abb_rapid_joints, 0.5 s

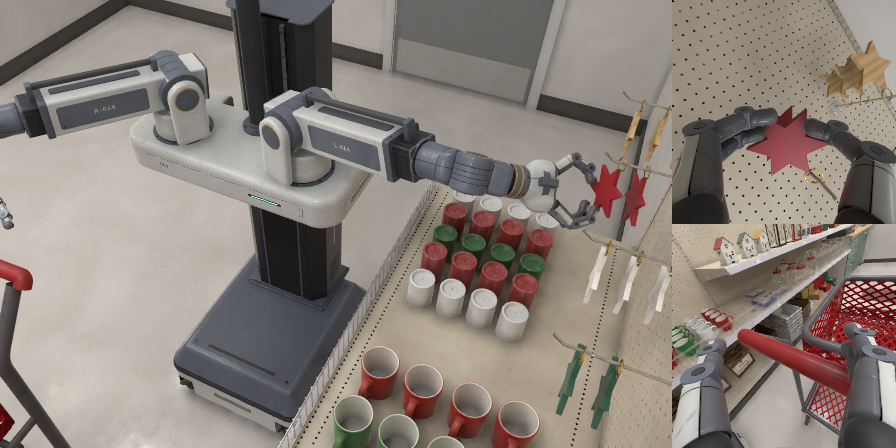R joints 33 94 16 72 -76 16, 590 -251 368, 72 63 -29, 63 -77 -13, 126, tips 0 -75 146, 12 74 147, -12 74 147. L joints 72 104 25 -59 -57 -68, 70 783 450, -48 83 -28, -76 -24 60, 32, tips 0 29 131, 12 -14 129, -12 -26 133. Torso joints 620. Camera 996 720 1198, -63 -31 -71, -44 90 0
T_ROB_R: MoveAbsJ [32.9,93.9,15.9,71.6,-76.3,16.4], vmax, fine, tool0;
T_ROB_R: g_MoveTo 126.1;
T_ROB_R: Set_thumb [0.0,-74.9,145.6];
T_ROB_R: Set_index [11.5,73.6,146.7];
T_ROB_R: Set_middle [-11.5,73.6,146.7];
T_ROB_L: MoveAbsJ [71.5,104.1,24.7,-59.5,-56.5,-68.2], vmax, fine, tool0;
T_ROB_L: g_MoveTo 32.2;
T_ROB_L: Set_thumb [0.0,29.2,130.7];
T_ROB_L: Set_index [11.5,-14.0,129.3];
T_ROB_L: Set_middle [-11.5,-26.3,132.6];
Set_torso [619.6];

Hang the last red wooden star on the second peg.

T_ROB_L: MoveAbsJ [72.2,103.5,24.8,-59.9,-54.3,-67.9], vmax, fine, tool0;
T_ROB_L: g_MoveTo 16.6;
T_ROB_L: Set_thumb [0.0,16.9,126.0];
T_ROB_L: Set_index [11.5,-10.4,127.6];
T_ROB_L: Set_middle [-11.5,-11.6,126.5];
